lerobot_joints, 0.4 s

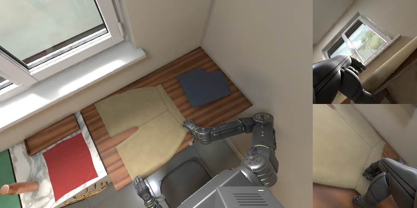R joints 28 58 -69 133 9 -75 77, 383 -181 14, 1 -1 -100, 100 -1 1, 48, tips 12 9 105, 17 70 105, 3 70 105, -10 70 102, -23 72 91. L joints -32 41 -36 101 -126 -68 146, 309 228 -3, 94 -6 -34, -34 2 -94, 62, tips 13 -3 104, 17 -78 105, 3 -79 105, -10 -78 102, -24 -79 90. Torso joints 707. Base. Camera 266 76 1068, 33 -17 -93, -56 -83 -5
{"right_j1.pos": 28.3, "right_j2.pos": 58.2, "right_j3.pos": -68.9, "right_j4.pos": 133.0, "right_j5.pos": 8.7, "right_j6.pos": -75.4, "right_j7.pos": 76.6, "right_grip.pos": 60, "right_thumb_x.pos": 12.4, "right_thumb_y.pos": 8.9, "right_thumb_z.pos": 104.6, "right_index_x.pos": 17.5, "right_index_y.pos": 70.1, "right_index_z.pos": 105.2, "right_middle_x.pos": 3.1, "right_middle_y.pos": 69.7, "right_middle_z.pos": 105.0, "right_ring_x.pos": -10.1, "right_ring_y.pos": 70.3, "right_ring_z.pos": 102.1, "right_little_x.pos": -23.2, "right_little_y.pos": 72.3, "right_little_z.pos": 91.4, "left_j1.pos": -32.3, "left_j2.pos": 40.9, "left_j3.pos": -35.6, "left_j4.pos": 101.2, "left_j5.pos": -126.2, "left_j6.pos": -68.0, "left_j7.pos": 145.6, "left_grip.pos": 77, "left_thumb_x.pos": 13.0, "left_thumb_y.pos": -3.5, "left_thumb_z.pos": 104.3, "left_index_x.pos": 17.4, "left_index_y.pos": -77.8, "left_index_z.pos": 105.1, "left_middle_x.pos": 3.5, "left_middle_y.pos": -78.9, "left_middle_z.pos": 105.1, "left_ring_x.pos": -10.2, "left_ring_y.pos": -78.5, "left_ring_z.pos": 102.1, "left_little_x.pos": -23.6, "left_little_y.pos": -78.9, "left_little_z.pos": 90.3, "t1.pos": 707.0, "forward.pos": 0.0, "left.pos": 0.0, "turn_left.pos": 0.0}

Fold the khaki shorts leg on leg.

{"right_j1.pos": 28.3, "right_j2.pos": 58.3, "right_j3.pos": -68.9, "right_j4.pos": 132.7, "right_j5.pos": 9.4, "right_j6.pos": -75.2, "right_j7.pos": 76.5, "right_grip.pos": 47, "right_thumb_x.pos": 12.5, "right_thumb_y.pos": 17.9, "right_thumb_z.pos": 103.7, "right_index_x.pos": 17.5, "right_index_y.pos": 64.5, "right_index_z.pos": 105.2, "right_middle_x.pos": 3.2, "right_middle_y.pos": 66.0, "right_middle_z.pos": 105.1, "right_ring_x.pos": -10.1, "right_ring_y.pos": 64.0, "right_ring_z.pos": 102.2, "right_little_x.pos": -23.2, "right_little_y.pos": 65.0, "right_little_z.pos": 91.5, "left_j1.pos": -32.5, "left_j2.pos": 41.1, "left_j3.pos": -35.5, "left_j4.pos": 101.8, "left_j5.pos": -126.0, "left_j6.pos": -67.8, "left_j7.pos": 145.3, "left_grip.pos": 67, "left_thumb_x.pos": 13.0, "left_thumb_y.pos": -5.0, "left_thumb_z.pos": 104.6, "left_index_x.pos": 17.4, "left_index_y.pos": -72.8, "left_index_z.pos": 105.1, "left_middle_x.pos": 3.5, "left_middle_y.pos": -73.6, "left_middle_z.pos": 105.1, "left_ring_x.pos": -11.2, "left_ring_y.pos": -74.0, "left_ring_z.pos": 102.1, "left_little_x.pos": -22.5, "left_little_y.pos": -75.5, "left_little_z.pos": 91.6, "t1.pos": 706.7, "forward.pos": 0.0, "left.pos": 0.1, "turn_left.pos": 0.0}
